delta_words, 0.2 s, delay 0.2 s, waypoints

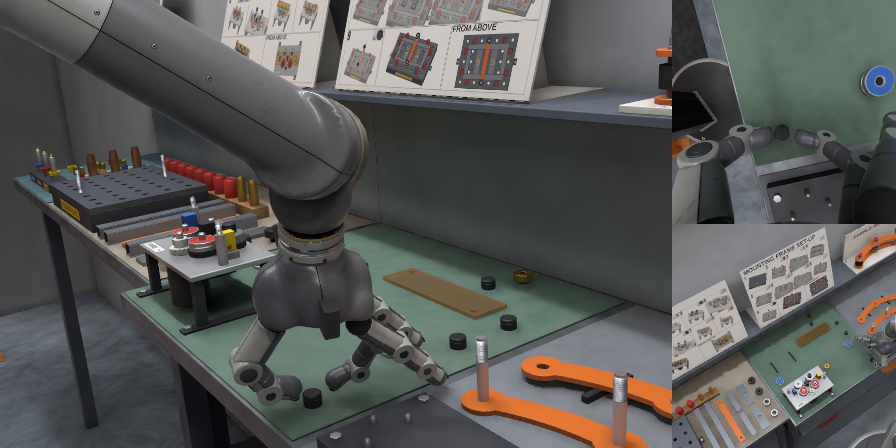R -56 371 694, -9 96 28, 96 0 29, 25, tips 0 -25 158, 30 124 157, 0 23 160, -30 125 157. Base. Camera 388, -2 27 96, 100 9 0

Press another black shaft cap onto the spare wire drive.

R down 2 tipaway 1 cw 1 open 1t500500500i500500500m500500500r500500500 B500500500
